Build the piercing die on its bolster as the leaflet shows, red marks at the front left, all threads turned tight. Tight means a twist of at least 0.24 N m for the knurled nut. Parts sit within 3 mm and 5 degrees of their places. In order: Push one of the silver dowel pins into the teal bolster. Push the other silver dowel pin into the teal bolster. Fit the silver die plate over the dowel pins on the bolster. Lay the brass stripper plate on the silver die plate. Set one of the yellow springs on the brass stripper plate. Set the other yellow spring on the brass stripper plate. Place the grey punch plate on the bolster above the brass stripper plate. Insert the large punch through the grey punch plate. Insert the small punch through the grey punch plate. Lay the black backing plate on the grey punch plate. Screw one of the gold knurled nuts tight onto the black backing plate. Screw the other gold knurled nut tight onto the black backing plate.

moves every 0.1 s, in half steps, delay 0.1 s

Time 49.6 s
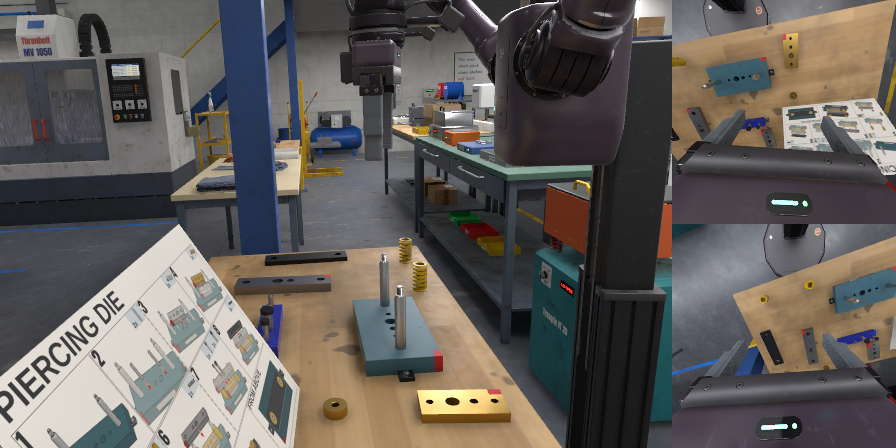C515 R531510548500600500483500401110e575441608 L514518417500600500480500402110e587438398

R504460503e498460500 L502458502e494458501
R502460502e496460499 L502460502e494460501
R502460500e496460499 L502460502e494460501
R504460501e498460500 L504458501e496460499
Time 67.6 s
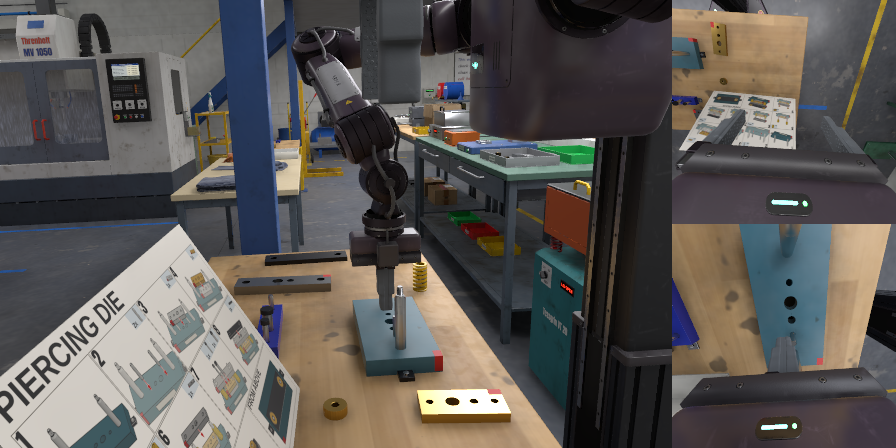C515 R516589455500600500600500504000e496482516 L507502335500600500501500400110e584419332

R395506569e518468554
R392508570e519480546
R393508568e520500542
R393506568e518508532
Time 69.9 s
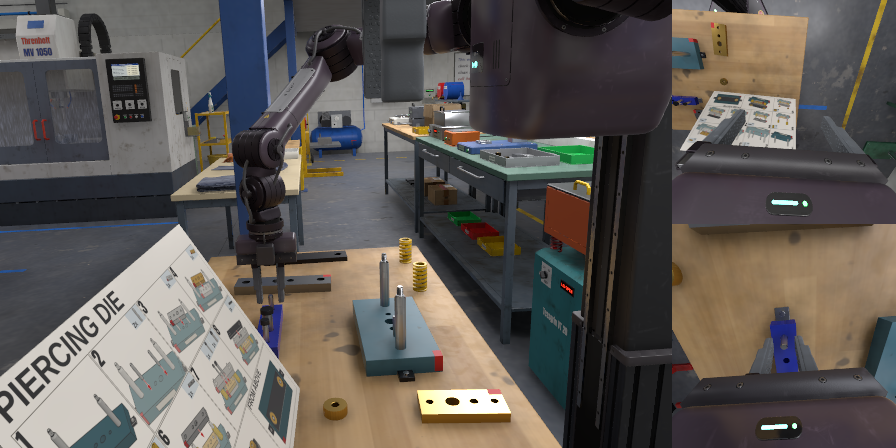C515 R465598486500600500600500504030e502481531 L508502335500600500501500400110e584419332

R504500501
hold
hold
hold
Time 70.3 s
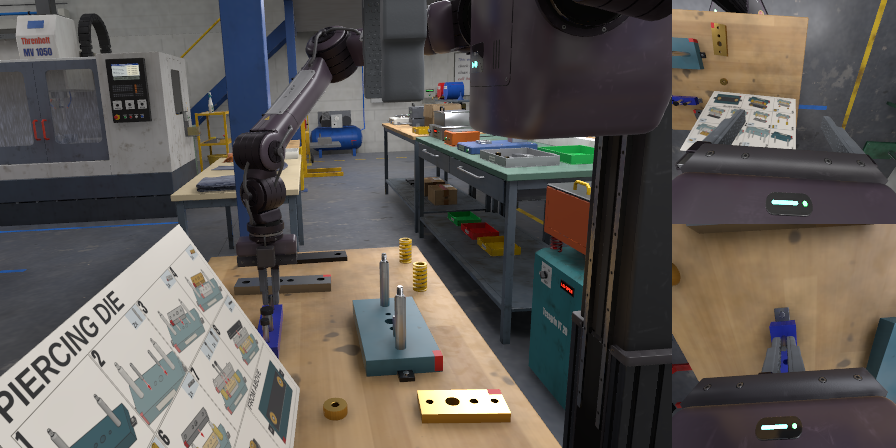C515 R465599486500600500600500504008e502481531 L508502335500600500501500400110e584419332

hold
R501492503
R502482501
R504466500500498500500
R512454492500492500500e499472504
R536458467500478500500e495472496
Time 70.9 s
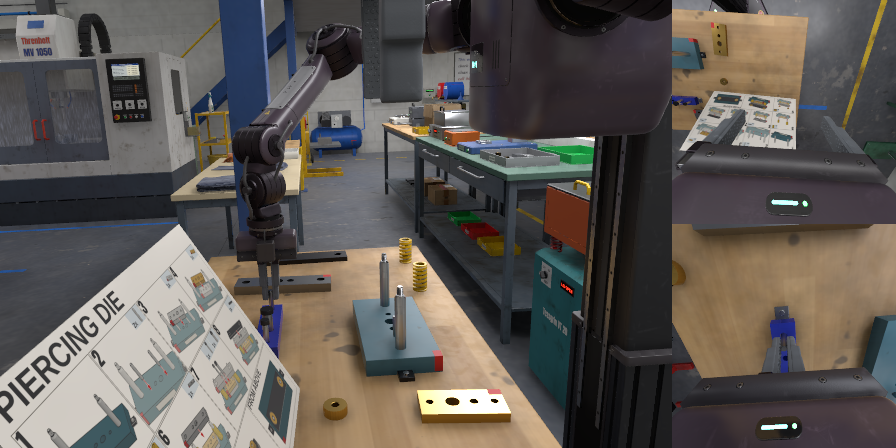C515 R465595486500600500600500505008e502479532 L508502335500600500501500400110e584419332

R564470443500464500500e489480483
R586482426500450500500
R601492425500440500500
R614494449500436500500
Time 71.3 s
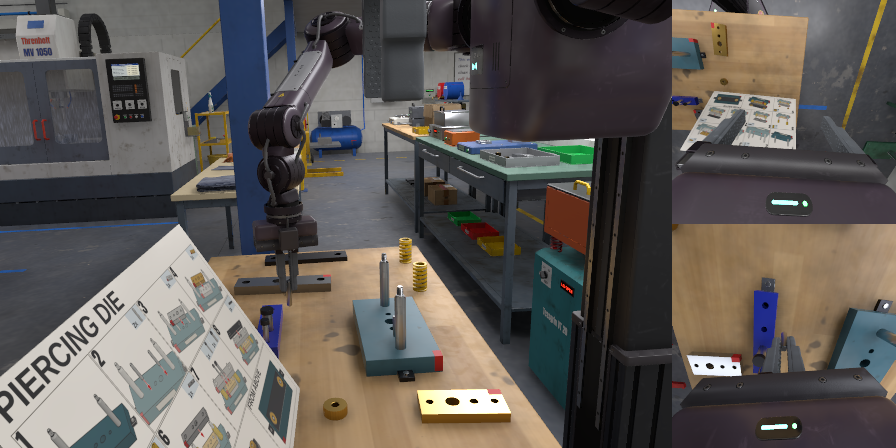C515 R475588477499600500597501526008e500474530 L508502335500600500501500400110e584420332

R624494477501434498500e492492486
R628496508501436498500e505506510
R623502530500440500500e519532539
R601510532498454499500e525542542
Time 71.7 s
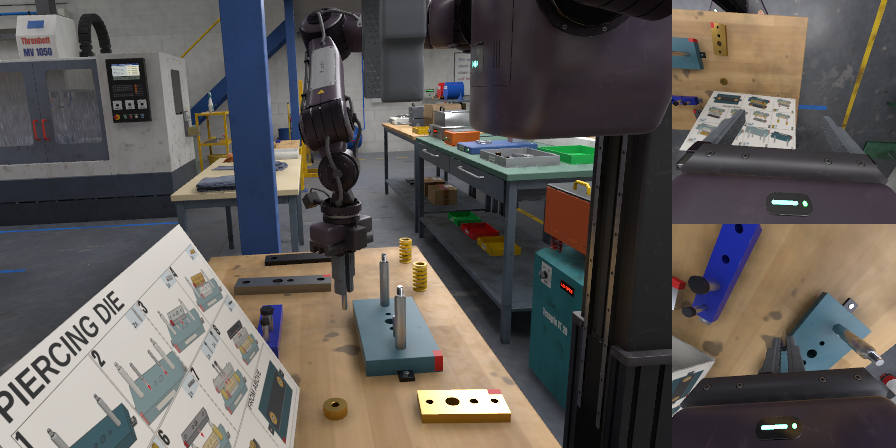C515 R504587468500600501568499573008e499474528 L508502335500600500501500400110e584419332

R572514525498470499500e524540528
R537514514500484500500e514530518
R513510505500494500500e511522511
R502504501501498498500
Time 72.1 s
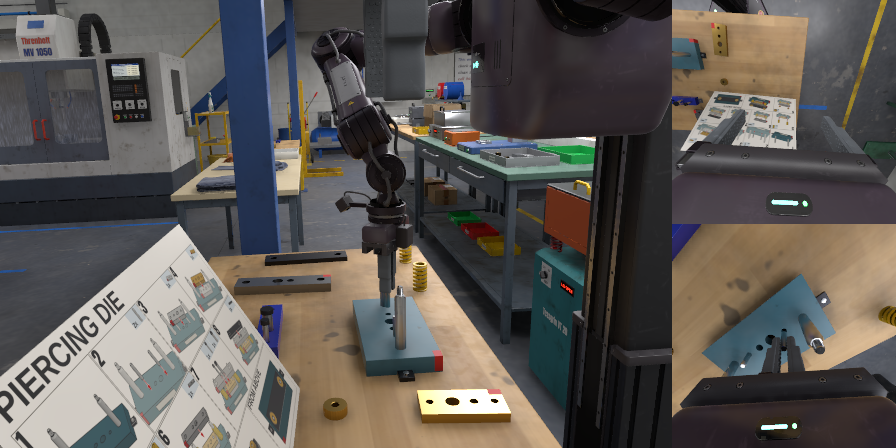C515 R521590473500600500547500588008e504483535 L508502335500600500501500400110e584419332

hold
hold
hold
hold
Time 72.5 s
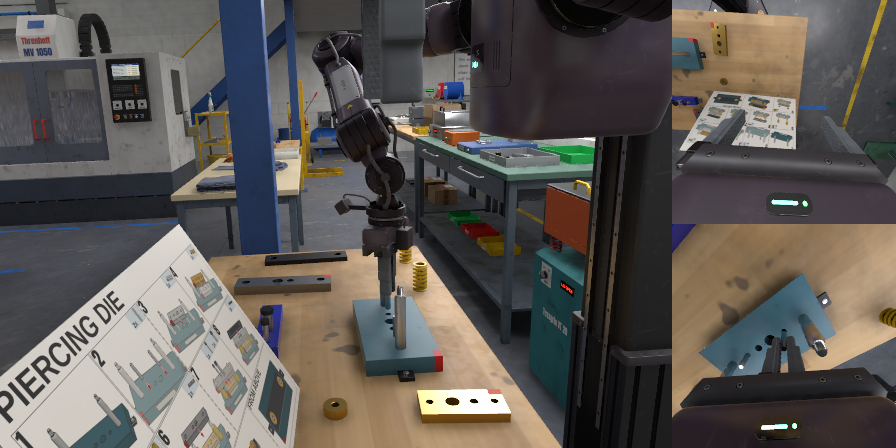C515 R521590473501600500546499589008e505484536 L508502335500600500501500400110e584419332

hold
hold
hold
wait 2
R502502501
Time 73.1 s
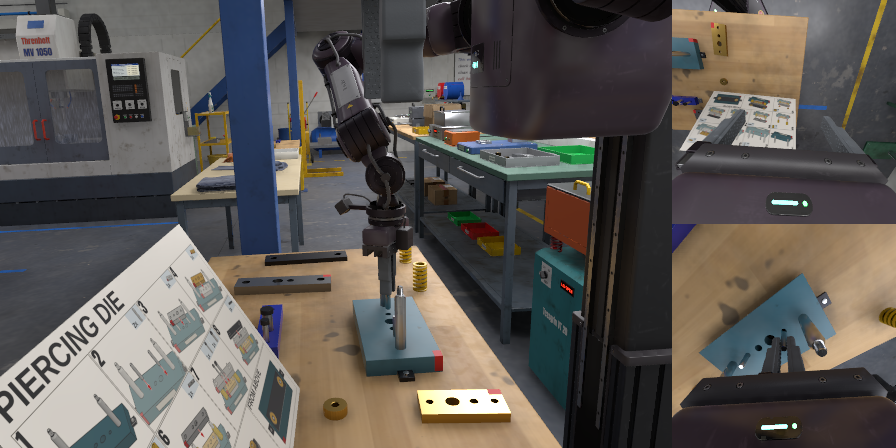C515 R521590473501600500546500589008e505484536 L508502335500600500501500400110e584419332

R502506501
R502512501
R501516503
R503514503
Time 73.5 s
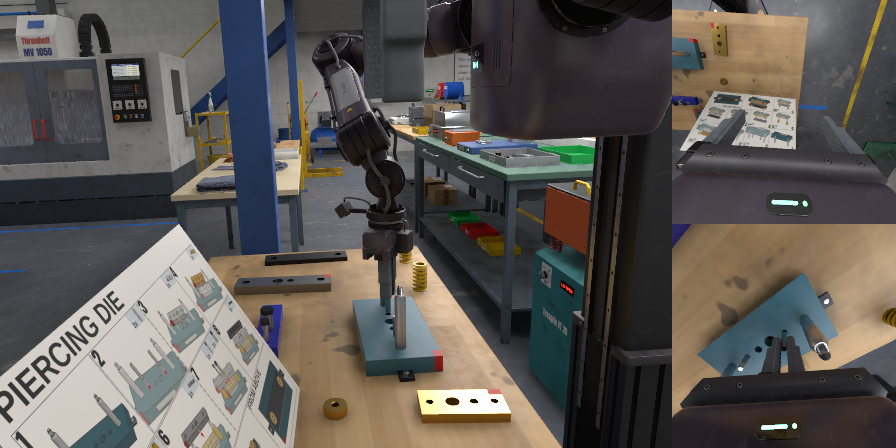C515 R521592473501600500546500589008e505485535 L508502335500600500501500400110e584419332

R504512501499500502500
hold
hold
hold
